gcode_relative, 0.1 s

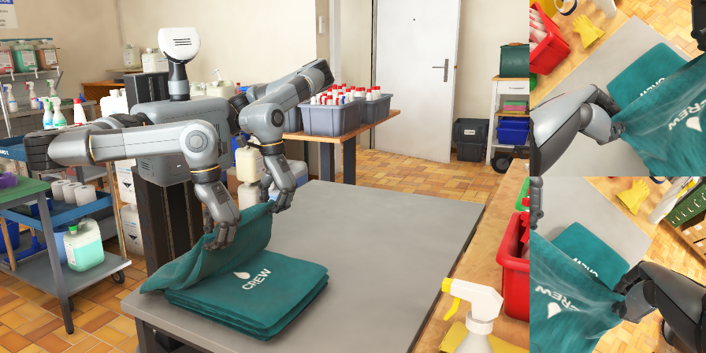R 536 -230 199, -46 -12 -88, 85 23 -48, 6, tips 12 37 122, 24 58 124, 6 61 124, -13 56 122. L 479 -27 197, -47 -13 -87, -84 -23 49, 2, tips 19 -42 121, 25 -60 125, 6 -59 123, -13 -54 121. Base. Camera 1285 -697 597, -74 61 -29, 65 76 -6

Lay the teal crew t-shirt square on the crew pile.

T1 G91 G1 X5.6 Y1.1 Z-2.9 A0.0 B0.0 C0.0 S0.0
T2 G91 G1 X5.5 Y1.1 Z-3.3 A0.0 B0.0 C0.0 S0.0
